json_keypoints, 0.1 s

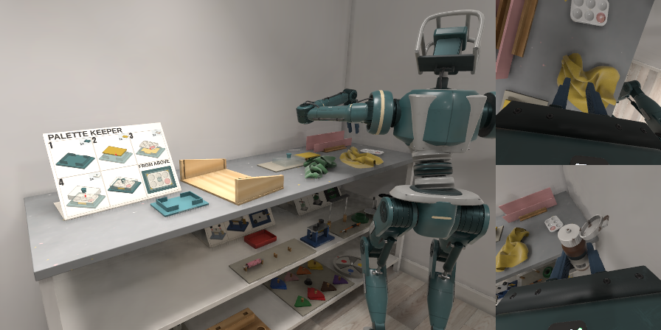R 453 -194 184, 72 50 -48, 57 -82 2, 30. L 446 255 166, 31 -22 -93, -58 -81 0, 30. Base. Camera -1327 471 447, 94 20 -27, 21 -98 0
{"right": {"points": [366.6, -253.8, 242.3, 438.8, -173.7, 183.8, 467.6, -215.0, 184.6]}, "left": {"points": [409.3, 281.1, 277.0, 431.4, 234.5, 165.8, 460.5, 275.2, 165.8]}, "base": [0.0, 0.0, 0.000]}

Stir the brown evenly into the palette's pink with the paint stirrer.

{"right": {"points": [366.8, -253.4, 242.3, 439.3, -173.8, 183.9, 467.5, -214.2, 184.7]}, "left": {"points": [409.5, 281.5, 276.9, 431.6, 234.9, 165.7, 460.8, 275.7, 165.7]}, "base": [10.6, -3.6, -0.110]}
